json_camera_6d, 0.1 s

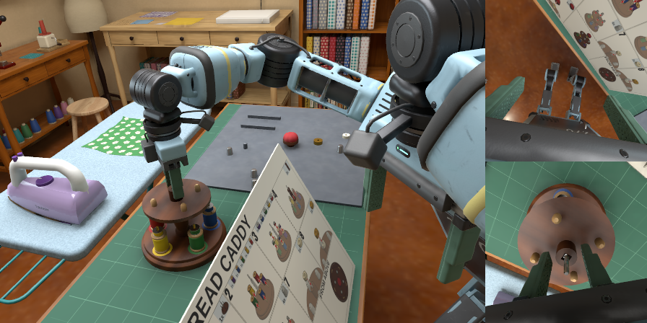R -140 51 794, 7 85 52, 43 44 -79, 41. L 179 76 418, 7 85 52, -33 -47 82, 110. Base. Camera 592, -7 -85 -52
{"right": {"position": [-0.140, 0.051, 0.794], "rotation": [0.900, -0.276, 0.338, 0.430, 0.441, -0.787], "gripper": 0.041}, "left": {"position": [0.179, 0.076, 0.418], "rotation": [-0.940, 0.230, -0.252, -0.334, -0.467, 0.818], "gripper": 0.110}, "base": [0.000, 0.000, 0.000]}

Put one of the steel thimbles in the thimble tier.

{"right": {"position": [-0.133, 0.030, 0.790], "rotation": [0.900, -0.276, 0.338, 0.431, 0.441, -0.787], "gripper": 0.041}, "left": {"position": [0.179, 0.075, 0.418], "rotation": [-0.940, 0.230, -0.253, -0.334, -0.468, 0.818], "gripper": 0.110}, "base": [0.000, 0.000, 0.000]}
